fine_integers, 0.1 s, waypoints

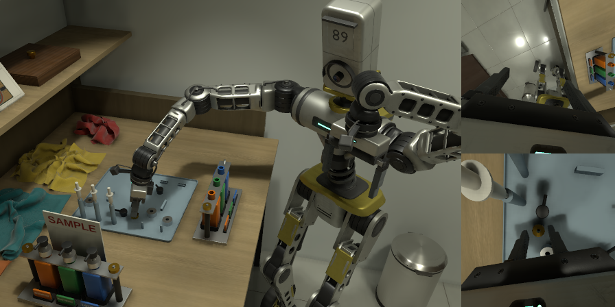R 566 -392 44, 20 -14 -97, -56 -83 0, 39. L 370 236 443, 0 0 -100, 0 -100 0, 110. Base. Camera 1058 590 977, -57 -61 -55, -74 67 4
56570,-39170,4361,29143,-8868,3578,3902,36970,23564,44326,31408,5,18,11000,0,0,0

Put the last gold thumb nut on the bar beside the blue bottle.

56572,-39005,2517,29211,-8941,3592,3902,37013,23494,44315,31409,5,18,11000,-1,-1,7
